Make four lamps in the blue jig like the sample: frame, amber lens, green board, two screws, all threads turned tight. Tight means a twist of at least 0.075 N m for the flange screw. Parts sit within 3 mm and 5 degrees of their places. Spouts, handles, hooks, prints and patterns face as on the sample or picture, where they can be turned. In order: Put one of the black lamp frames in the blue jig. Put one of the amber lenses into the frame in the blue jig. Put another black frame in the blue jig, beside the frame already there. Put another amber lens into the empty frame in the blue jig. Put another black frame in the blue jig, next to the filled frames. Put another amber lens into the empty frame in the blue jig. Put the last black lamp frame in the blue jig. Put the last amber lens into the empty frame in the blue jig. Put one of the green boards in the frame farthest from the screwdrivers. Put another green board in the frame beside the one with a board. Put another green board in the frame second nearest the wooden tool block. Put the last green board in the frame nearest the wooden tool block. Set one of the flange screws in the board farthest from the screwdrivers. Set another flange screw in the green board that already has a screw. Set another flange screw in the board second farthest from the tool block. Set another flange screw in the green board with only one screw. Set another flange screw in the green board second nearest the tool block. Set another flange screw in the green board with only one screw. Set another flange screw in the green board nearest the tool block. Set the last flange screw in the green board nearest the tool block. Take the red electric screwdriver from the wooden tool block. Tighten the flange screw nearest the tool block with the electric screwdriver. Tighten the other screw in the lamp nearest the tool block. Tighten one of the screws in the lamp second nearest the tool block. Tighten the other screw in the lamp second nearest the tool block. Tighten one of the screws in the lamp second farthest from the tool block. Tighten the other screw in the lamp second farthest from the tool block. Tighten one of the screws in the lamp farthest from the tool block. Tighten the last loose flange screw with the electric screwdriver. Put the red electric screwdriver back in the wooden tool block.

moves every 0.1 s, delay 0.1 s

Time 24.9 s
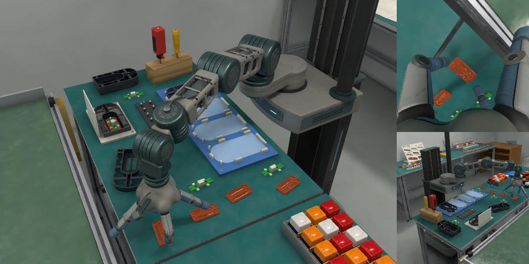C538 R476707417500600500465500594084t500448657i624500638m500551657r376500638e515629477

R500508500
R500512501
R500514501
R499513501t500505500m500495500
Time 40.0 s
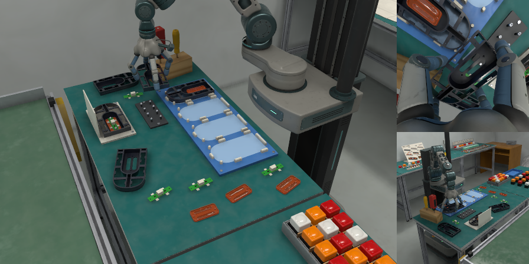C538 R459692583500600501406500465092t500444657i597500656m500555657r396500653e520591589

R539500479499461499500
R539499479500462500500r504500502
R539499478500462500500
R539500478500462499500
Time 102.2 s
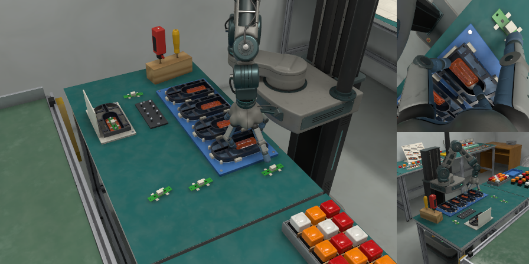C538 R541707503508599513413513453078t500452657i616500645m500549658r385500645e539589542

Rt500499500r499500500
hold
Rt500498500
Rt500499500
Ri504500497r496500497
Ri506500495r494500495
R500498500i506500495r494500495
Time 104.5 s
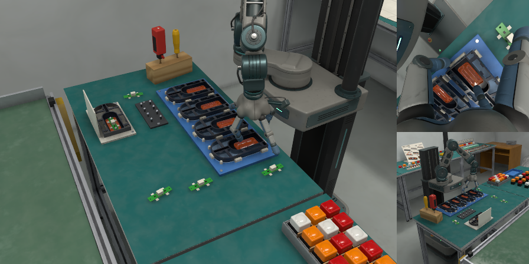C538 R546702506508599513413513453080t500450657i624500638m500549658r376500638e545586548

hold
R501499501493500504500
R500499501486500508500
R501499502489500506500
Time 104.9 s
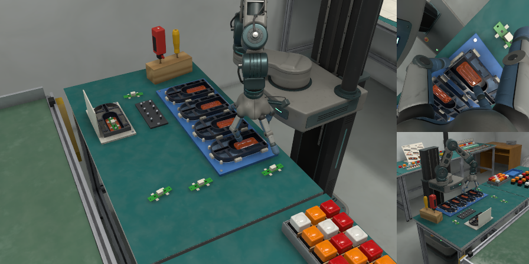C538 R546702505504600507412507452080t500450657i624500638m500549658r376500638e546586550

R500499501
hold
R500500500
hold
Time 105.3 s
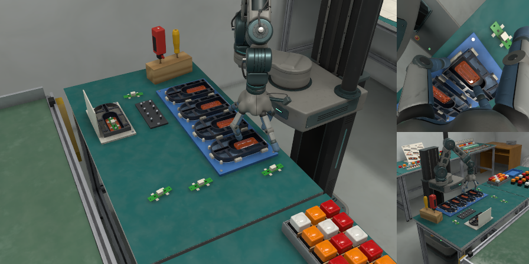C538 R546701506500600500412500452080t500450657i624500638m500549658r376500638e548584555

Rt500494502i496500503m500507501r504500504
Rt500480504i486500510m500521503r514500511
Rt500468503i476500516m500535502r524500517
Rt500464498i475500515m500535499r526500516
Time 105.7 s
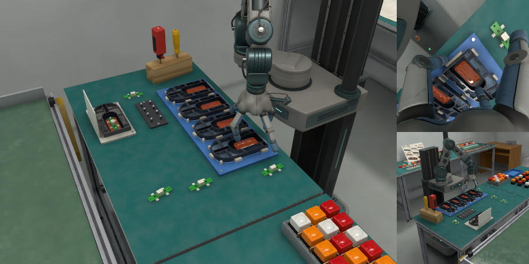C538 R546701506500600500412500452105t500437661i616500644m500561660r383500644e548584555

Ri481500510m500526496r519500510
Rm500514497
hold
hold
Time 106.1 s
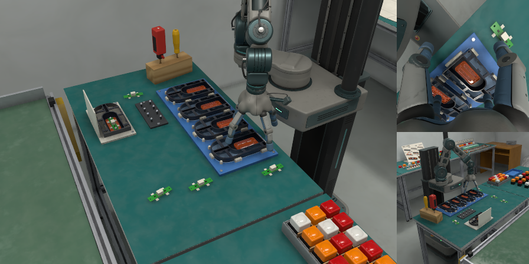C538 R546701506500600500412500452160t500407658i594500657m500592658r405500657e548584555

R501500499500501500500t500505500i492500501m500494500r507500501
R501500498500502500500t500511500i486500501m500488500r513500501
R501500497500504500500t500511499r512500500
R501500497500505500500t500510499i489500499m500490499r510500499
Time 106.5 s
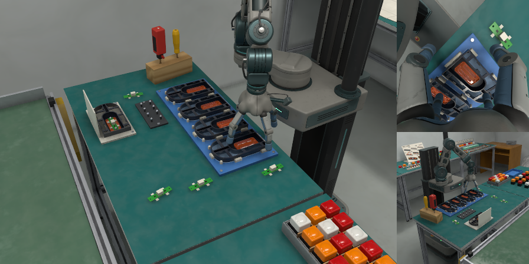C538 R546701505500600500411500454151t500415658i584500658m500585658r415500658e548584555

R502500496500506500500t500511499i490500499m500490499r510500499
R503500495500508500500t500512500i489500500m500489500r511500500
R503500495500509500500t500513500i488500500m500488500r512500500
R503500494500509500500t500513500i488500500m500488500r512500500
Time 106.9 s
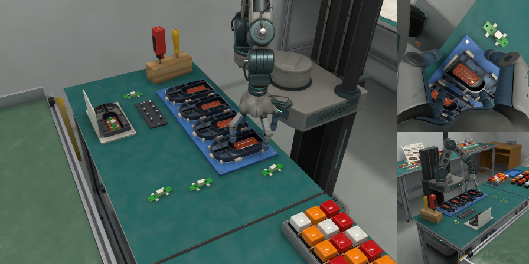C538 R547701503500600500407500463125t500429657i572500657m500573658r427500658e548584553

R503500493500510500500t500513500i488500500m500488500r511500500
R504500491500512500500t500513500i488500500m500488500r512500500
R505500491500514500500t500512500i488500500m500488500r512500500
R505500491500514500500t500512500i488500500m500488500r512500500
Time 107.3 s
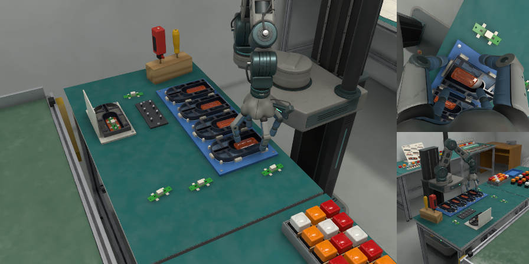C538 R548701500500600500402500479095t500445657i558500658m500559658r441500658e548585551

R504500490500514500500t500512500i488500500m500488500r512500500
R504500490500514500500t500512500i488500500m500488500r512500500
R504500491500514500500t500512500i488500500m500488500r512500500
R505499490499514500500t500512500i488500500m500487500r513500500
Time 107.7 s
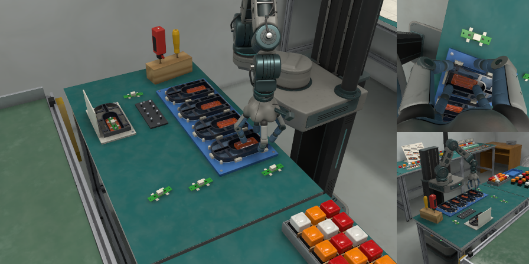C538 R550702496500600500400500501066t500460657i544500658m500545658r455500658e549586548

R505500490500514500500t500512500i488500500m500487500r513500500
R505500490500514500500t500511500i488500500m500487500r513500500
R505500490500515500500t500505500i488500500m500487500r513500500
R505500490500515500500t500504500i494500500m500494500r506500500
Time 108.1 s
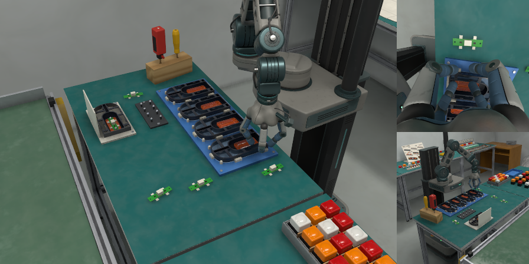C538 R552701491500600500402500522036t500475657i530500658m500530658r470500658e549587545

R504500491500514500500i495500500m500495500r505500500
R504500490499514500500t500504499i496500498m500496498r505500498
R505500491500514500500t500501500i499500500m500499500r501500500
R505500490500514500500t500499500i499500500m500499500r501500500e503506494
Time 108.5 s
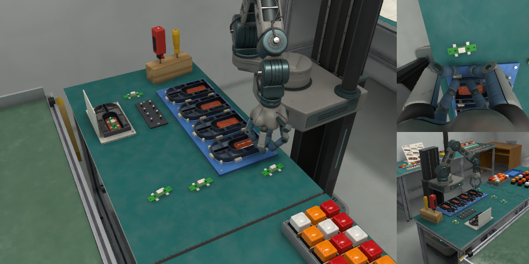C538 R554702487500600500410500543026t500478657i523500657m500524657r477500657e550589542

R504500490500515500500e503506496
R504499491500515500500
R504500491500514500500
R505500490500513500500
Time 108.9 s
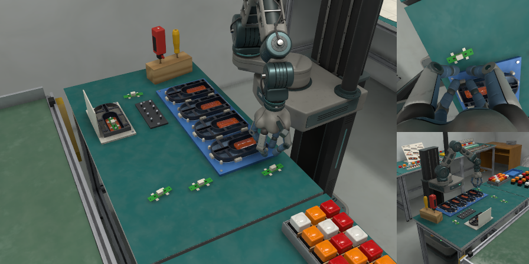C538 R556701483500600500421500561028t500477657i523500657m500523658r477500658e551591539

R504500491500513500500
R504500492499512500500
R504500492499512500500
R504500492500511500500
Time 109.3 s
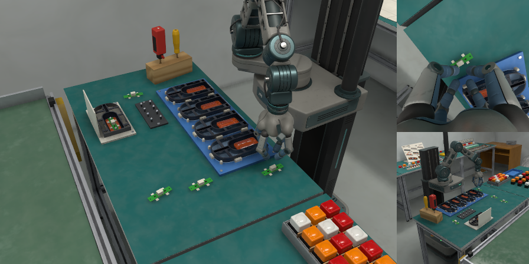C538 R558702479500600500434500575028t500477657i523500657m500523658r477500658e551592536

R502501494500509500500
R502502495500507500500
R502503496500505500500
R502504497500504500500
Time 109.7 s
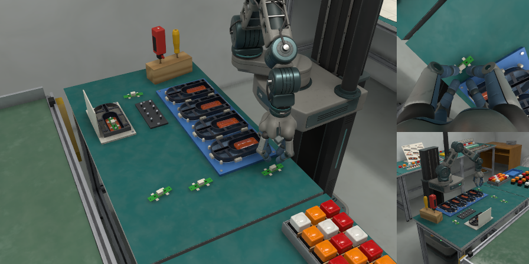C538 R559702477500600500444500583028t500477657i523500657m500523658r477500658e552593534

R501503498500504500500
R501502498500503500500
R500502499
R500503499
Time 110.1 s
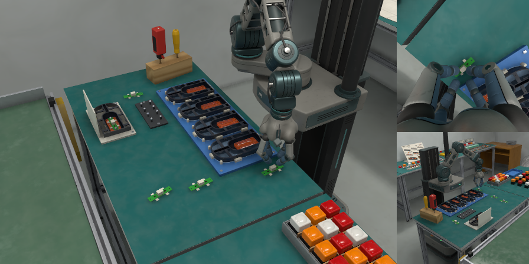C538 R560703476500600500448500586028t500477657i523500657m500523658r477500658e552594532

R500502500
R500502500
R500501500500501500500
hold
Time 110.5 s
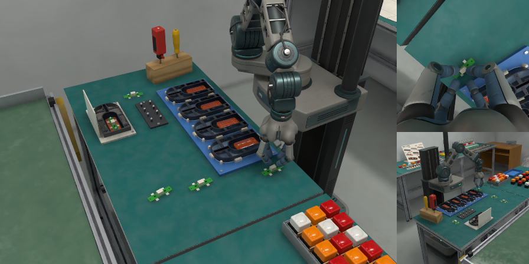C538 R560704475500600500448500586028t500477657i523500657m500523658r477500658e552595532

R500500500
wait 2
R500502500
R500504501
R500508501
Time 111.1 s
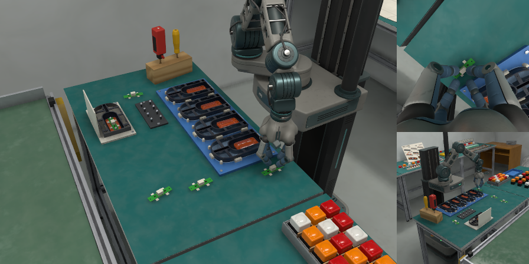C538 R560705475500600500449500586028t500477657i523500657m500523658r477500658e552595532

R500512500
R500515500499501500500
R500515500t500505500i494500500m500494500r505500500
R500510500t500510500i490500500m500490500
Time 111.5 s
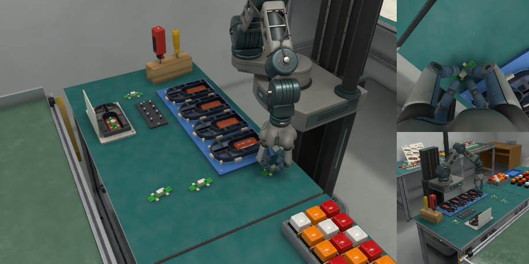C538 R560710476500600500450500586027t500477657i523500657m500523658r477500658e552597530

R500505500t500507500i495500500m500495500r505500500
R500502500t500505500i495500500m500494500r505500500
Rt500500499i498500499m500499499r501500499
Rt500503498i493500497m500494497r506500497
Rt500507497i488500494m500489494r511500494
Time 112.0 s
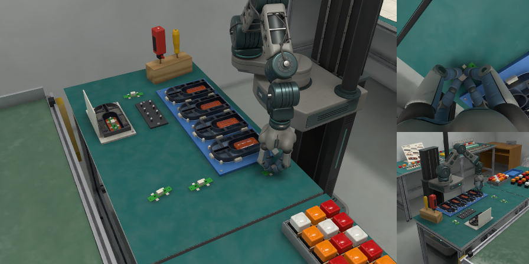C538 R560712475500600499450501587012t500485657i516500658m500516658r482500658e553598528

Rt500509496i484500492m500485492r516500492
Ri485500492
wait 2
R500497500
R499491501
R498482503
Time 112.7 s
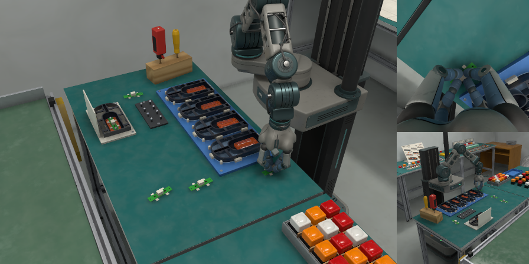C538 R560712475500600500450500587008t500487656i515500657m500514657r483500657e553598528

R496475507
R490476515501501500500
R483482524501502500500
R477490533500503500500
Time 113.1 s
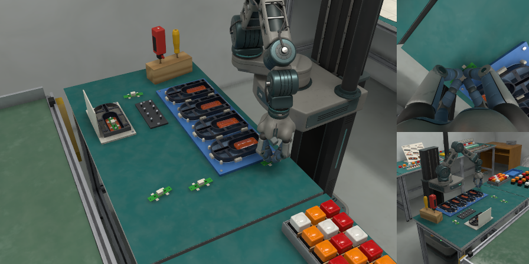C538 R557703479500600500450500587008t500487656i515500657m500514657r483500657e551593535

R474496539500504500500
R474499539500504500500e497492532
R476500535501503500500e498494528
R482501527501502501500
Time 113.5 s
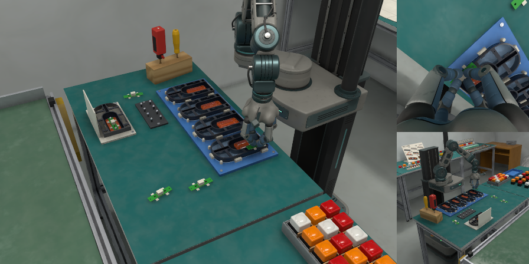C538 R547701494500600499455501589008t500487656i515500657m500514657r483500657e549588549

R488502517
R494503508500501500500
R498504503
R499503501
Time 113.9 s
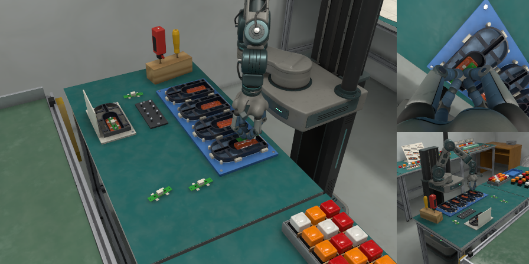C538 R542701503500600499457500590008t500487656i515500657m500514657r483500657e549586555

hold
R500500500
hold
hold
hold
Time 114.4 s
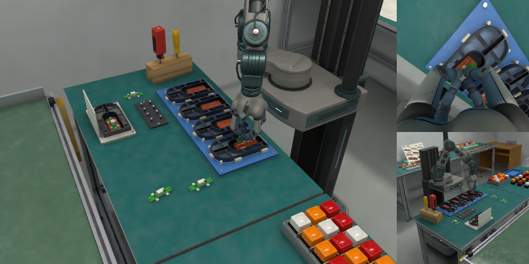C538 R542702503500600500457500590008t500487656i515500657m500514657r483500657e548587555

hold
R500502500
R499506499
R498511499
R499514499
R500512500
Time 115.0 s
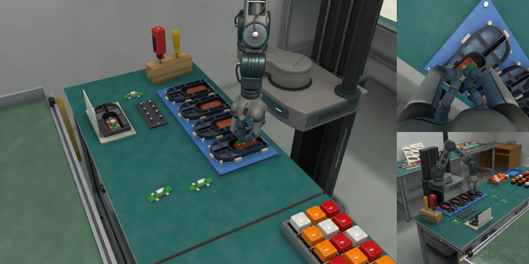C538 R541705503500600500457500590008t500487656i515500657m500514657r483500657e548588553

R500507500
hold
hold
Rt500506497i489500494m500490495r511500495
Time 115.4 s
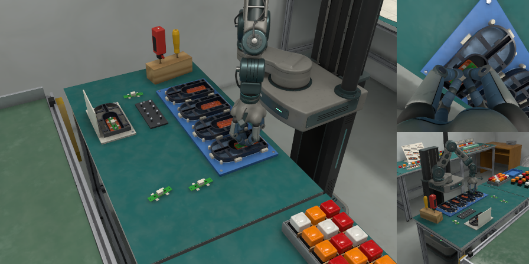C538 R541708503500600500457500590008t500487656i515500657m500514657r483500657e548589550

Rt500502499i496500498m500497498r504500498
R500499501t500499500i501500500m500501500r499500500
Rt500497500i503500500m500503500r497500500
R500499500t500496500i504500500m500504500r496500500
R500498499
Rr499500500
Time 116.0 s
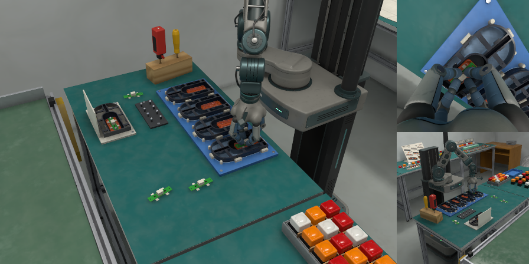C538 R541708503500600500457500590015t500483656i518500657m500517657r479500657e548589551

Rt500498500i502500500m500502500r501500500
hold
hold
R500496500t500498501
R500491500t500495501i502500500m500504501r498500500
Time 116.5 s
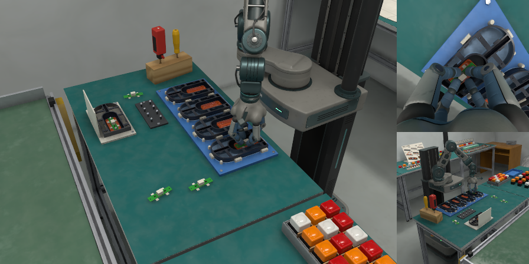C538 R541707503500600500457500590019t500481656i520500657m500519657r480500657e548589551

R498488498t500496501
R494487494i502500500
R487492486501499500500
R480497477r499500500
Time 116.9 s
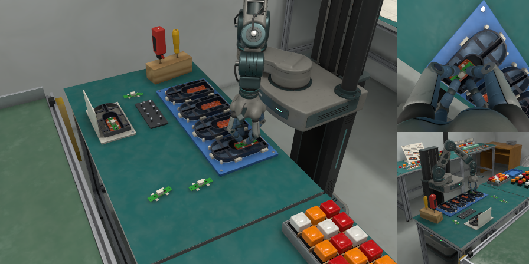C538 R539702501500600500457500590026t500477657i522500657m500523657r478500657e547587553

R473500469500498500500
R467500464500497500500
R465500461500497500500
R464500459499497501500
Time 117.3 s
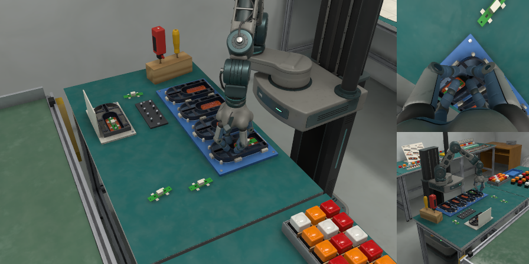C538 R527702487500600501454500589026t500477657i523500657m500523658r477500657e541591544

R464500459499497501500e481518470
R465500461e481520470
R467501463500498500500e481521472
R470501467499498501500
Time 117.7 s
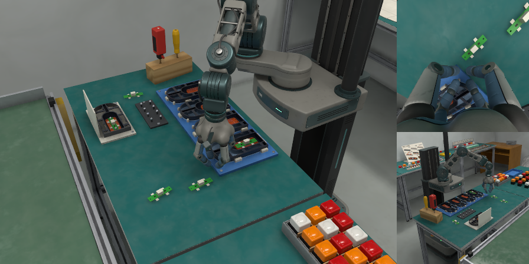C538 R511702470500600501451500587026t500477657i523500657m500523658r477500657e532599530

R478502476499498501500
R486504484
R493506492
R497506497
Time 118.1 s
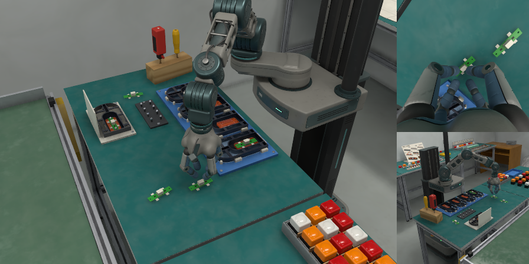C538 R503703461500600500449500586026t500477657i523500657m500523658r477500657e526605521

hold
hold
R500500500
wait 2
R500501500
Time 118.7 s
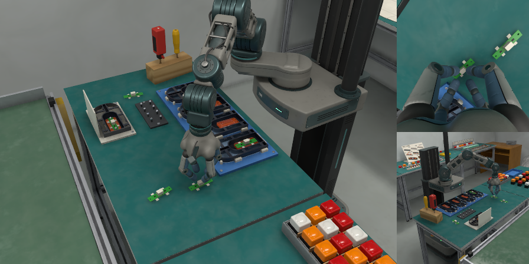C538 R502705461500600500449500586026t500477657i523500657m500523658r477500657e526606520

R500503500
R500508501
R500513501
R500515501
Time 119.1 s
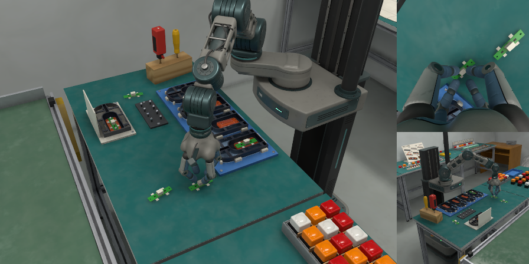C538 R502707461500600500449500586026t500477657i523500657m500523658r477500657e526607520

R500515500t500505500i495500500m500495500r506500500
R500510500r510500500
R500505500t500505500i495500500m500495500r505500500
Rt500505500i495500500m500495500r505500500
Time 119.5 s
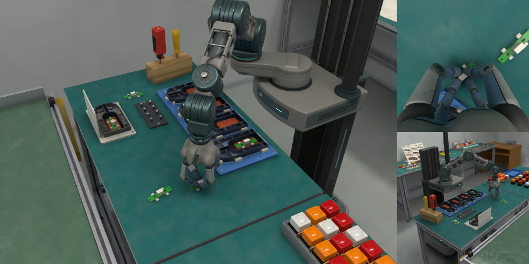C538 R502712461500600500449500586019t500481657i519500657m500519658r483500658e525609518

R500501500t500505500i499500500m500495500r500500499
Rt500501499i496500498m500497498r504500498
Rt500503497i491500495m500493495r509500495
Rt500506496i486500493m500489493r515500493
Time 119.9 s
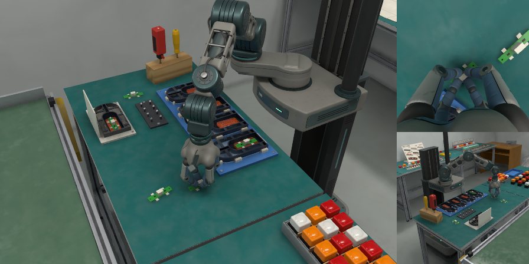C538 R502712461500600500449500586011t500485657i518500657m500515657r484500657e525609518

Rt500507496i486500493m500488494r515500493
Ri486500493m500490495r515500493
hold
R500499500
R500496500
R500492501
R501483503
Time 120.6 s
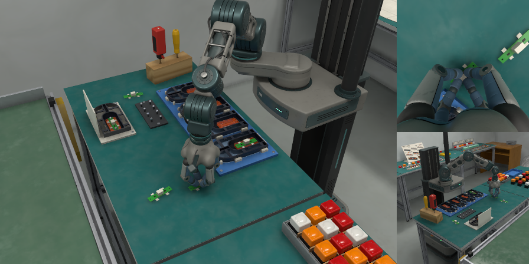C538 R503712461500600500449500586008t500486656i517500657m500514656r485500657e525609518

R502476507
R506476515500501500500
R509481524
R512489535500501500500
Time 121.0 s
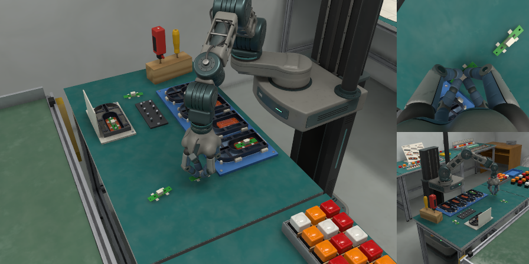C538 R504704464500600500449500586008t500486656i517500657m500514656r485500657e527603523

R515496543500502499500
R516499548501502499500
R516499549501502500500e515486537
R517500548
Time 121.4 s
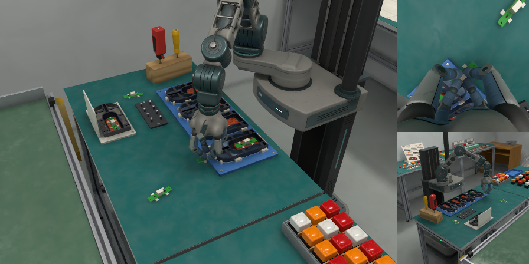C538 R510701481500600500451500587008t500486656i517500657m500514656r485500657e532595538

R518500549500502499500i485499492r515499492
R517500549
R516500549501502500500
R517500548501502500500
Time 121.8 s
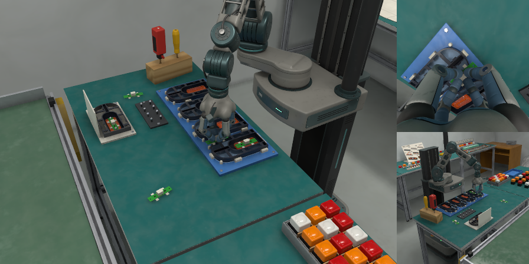C538 R517701502500600499453501588008t500486656i517500657m500514656r485500657e539589554

R517500547
R515500544501502499500
R513500538
R510500528
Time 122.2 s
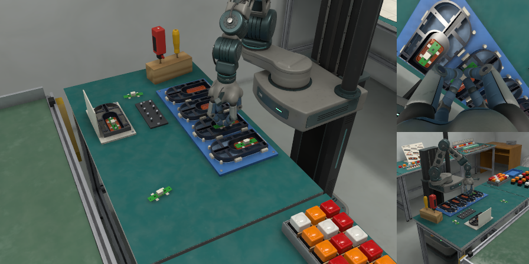C538 R525701522500600500456500590008t500486656i517500657m500514656r485500657e547584568

R506501518
R503503509t500505497i485499492r516499491
R501505503
R500503500500501500500
